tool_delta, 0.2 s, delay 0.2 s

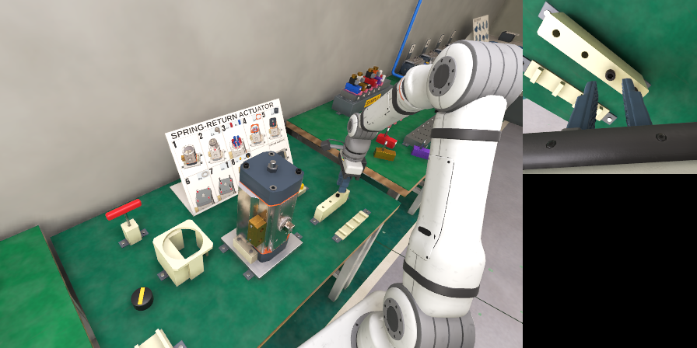R 315 609 683, 0 100 -1, 6 1 100, 26. Base. Camera 1451, 5 65 76, 100 -8 0

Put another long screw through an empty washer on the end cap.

R500500508499500498500
